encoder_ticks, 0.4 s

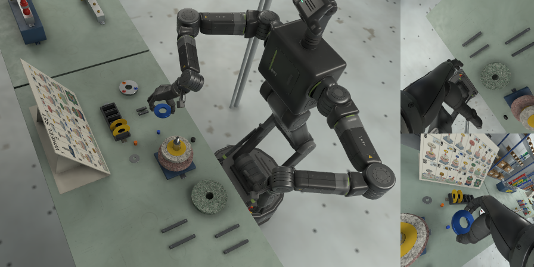R joints 87 30 -91 99 51 -99 106, 523 -150 1053, 0 -1 -100, 77 -63 1, 65, tips 14 2 125, 24 83 126, 7 82 125, -10 42 56, -22 42 51. L joints 86 78 -90 110 96 -77 124, 394 319 1047, 8 -76 -65, 0 -65 76, 96, tips 15 31 111, 21 -125 111, 4 -125 113, -13 -125 109, -30 -120 89. Torso joints 397. Base. Camera 965 696 2294, -35 -45 -82, -87 48 11
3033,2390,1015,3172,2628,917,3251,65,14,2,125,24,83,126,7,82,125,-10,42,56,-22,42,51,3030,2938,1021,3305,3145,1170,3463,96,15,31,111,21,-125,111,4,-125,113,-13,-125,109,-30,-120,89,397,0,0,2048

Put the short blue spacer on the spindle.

3069,2252,1017,3110,2657,923,3225,50,14,13,125,23,80,126,7,74,124,-10,42,57,-22,42,51,3051,2938,1004,3306,3149,1169,3464,96,15,31,111,21,-125,111,4,-125,113,-13,-125,109,-30,-120,89,393,0,0,2048
